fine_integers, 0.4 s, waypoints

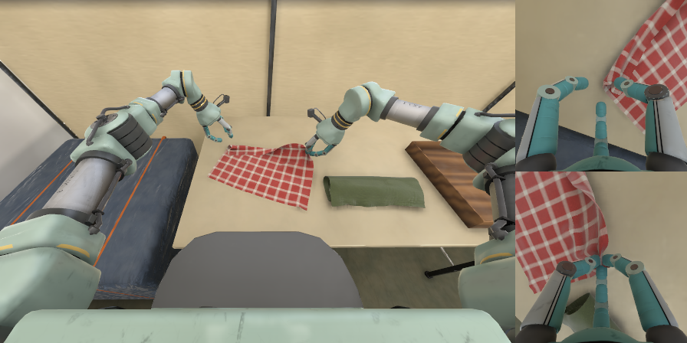R 584 -203 75, 16 34 -93, 37 -89 -26, 3, tips 0 -9 147, 8 5 147, -8 6 147. L 691 136 68, 7 -42 -90, -53 -79 32, 44, tips 0 30 147, 26 -15 147, -26 -15 147. Base. Head 0 50. Camera 104 -1 528, 64 0 -77, 0 -100 0
58386,-20287,7473,-27705,-4918,-3173,268,0,-860,14722,844,462,14723,-798,569,14732,69147,13642,6770,26323,-7331,2633,4442,0,3045,14658,2591,-1517,14690,-2606,-1515,14695,0,0,0,-15,8715

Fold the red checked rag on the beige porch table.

58379,-20290,7485,-27709,-4917,-3178,0,0,446,13978,-811,-440,13706,773,-489,13712,64817,9977,8576,27625,-2086,2448,4430,0,3027,14654,2651,-1515,14670,-2589,-1517,14701,-5,-13,1,-20,8713
